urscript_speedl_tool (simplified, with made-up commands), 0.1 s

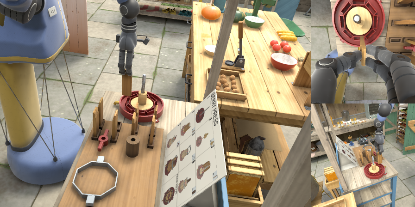R -58 622 1107, 2 100 -3, -16 -3 -99, 3, tips 0 -13 176, 15 12 178, -15 13 178. Base. Camera 1689, 6 58 81, 99 -10 0

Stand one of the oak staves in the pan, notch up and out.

speedl(in_tool([0.022, -0.136, -0.005, -0.06, 0.04, -1.35]), a=5)
rq_move(255)
set_thumb([0.000, 0.000, 0.000])
set_index([0.000, 0.000, 0.000])
set_middle([0.000, 0.000, 0.000])
set_base([0.000, 0.000, 0.00])
